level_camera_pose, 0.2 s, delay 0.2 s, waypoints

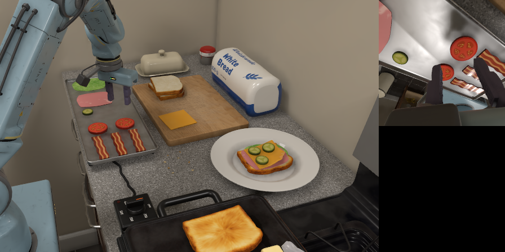R -208 533 1018, 1 100 1, 91 0 -42, 43. Base. Camera 626, 1 52 85, 100 -1 0
R448633504501600501591500458043 B500500500

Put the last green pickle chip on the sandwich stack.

R426640514501600501591500458043 B500499500
